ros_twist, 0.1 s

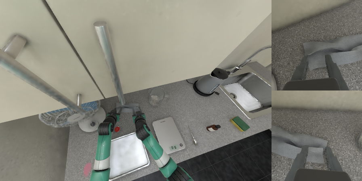R 509 -93 68, 77 -8 -63, -10 -100 0, 34. L 544 44 67, 64 -26 -72, -37 -93 0, 34. Base. Camera 266 -19 740, 51 -15 -85, -27 -96 0

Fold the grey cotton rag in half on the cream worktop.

right_twist: {linear: {x: -0.001, y: 0.000, z: -0.029}, angular: {x: 0.00, y: 0.00, z: 0.00}}
right_gripper: {position: 0.034}
left_twist: {linear: {x: -0.002, y: 0.000, z: -0.035}, angular: {x: 0.00, y: 0.00, z: 0.00}}
left_gripper: {position: 0.034}
cmd_vel: {linear: {x: 0.000, y: 0.000}, angular: {z: 0.00}}
